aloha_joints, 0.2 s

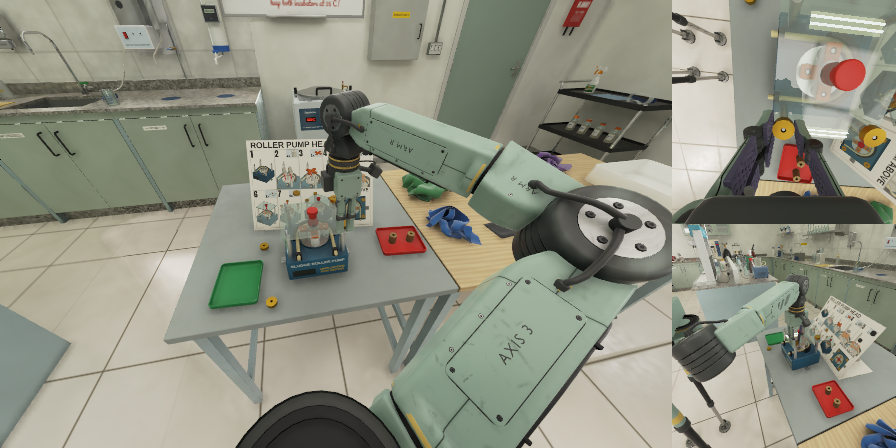R joints 72 114 -75 105 -63 97 122, 659 -106 958, 0 0 -100, 99 10 0, 25. Torso joints 572. Base. Camera 240 -15 1311, 75 -13 -65, -18 -98 0
[1.257, 1.981, -1.308, 1.835, -1.103, 1.695, 2.129, 0.21, 0.572, 0.000, 0.000, 0.000]

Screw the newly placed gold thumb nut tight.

[1.255, 1.972, -1.301, 1.836, -1.110, 1.703, 2.080, 0.30, 0.572, 0.000, 0.000, 0.000]
